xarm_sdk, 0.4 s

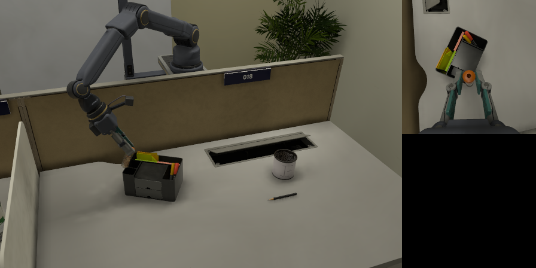R 506 -306 175, 15 50 -85, 99 -7 13, 26. Camera 1469 -409 812, -80 28 -53, 32 95 1
arm.set_servo_cartesian([505.9, -305.7, 174.9, 171.6, -30.6, 90.0])
arm.set_gripper_position(234)

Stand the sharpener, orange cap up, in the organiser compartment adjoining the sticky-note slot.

arm.set_servo_cartesian([475.6, -297.6, 177.2, 176.0, -46.6, 81.0])
arm.set_gripper_position(215)
